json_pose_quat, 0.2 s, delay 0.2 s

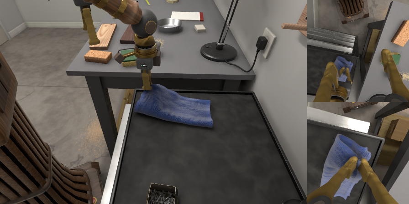R 565 -115 951, 0 0 -100, 49 87 0, 4. L 430 -5 1117, 0 0 -100, 0 100 0, 100. Camera 385 -606 1353, 28 68 -68, 92 -39 -2
{"right": {"position": [0.565, -0.115, 0.951], "rotation": [0.000, -0.252, -0.968, -0.001], "gripper": 0.004}, "left": {"position": [0.430, -0.005, 1.117], "rotation": [0.001, 0.000, -1.000, -0.002], "gripper": 0.100}}

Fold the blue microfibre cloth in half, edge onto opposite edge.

{"right": {"position": [0.574, -0.126, 0.932], "rotation": [0.000, -0.251, -0.968, -0.001], "gripper": 0.000}, "left": {"rotation": [0.000, 0.000, -1.000, -0.002]}}
